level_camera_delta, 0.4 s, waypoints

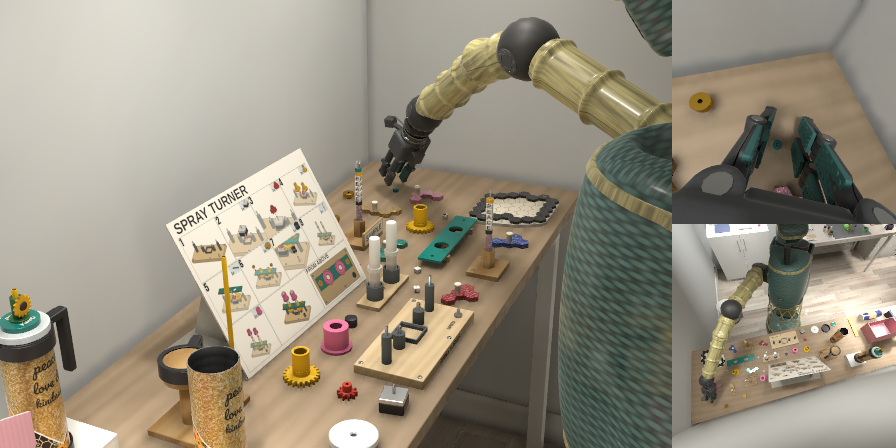R 122 877 2229, -28 82 49, 87 0 49, 32. Base. Camera 926, -1 41 91, 100 3 0

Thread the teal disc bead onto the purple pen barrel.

R498514502500499500495 B500500500
